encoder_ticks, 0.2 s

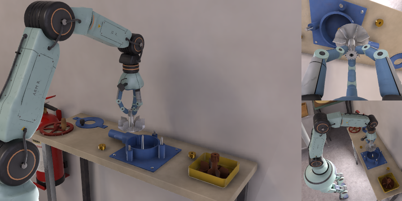R joints 2 15 92 1 67 -77, 484 -18 165, 0 1 -100, 26 96 1, 18, tips 0 -17 146, 14 9 146, -15 9 146. Torso joints 296. Base. Camera -453 -739 606, 78 53 -32, 56 -83 0
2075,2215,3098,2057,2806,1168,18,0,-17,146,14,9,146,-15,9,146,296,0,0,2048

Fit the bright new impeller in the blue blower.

2121,2224,3092,2056,2805,1122,3,0,0,138,-6,-3,134,6,-3,133,296,0,0,2048
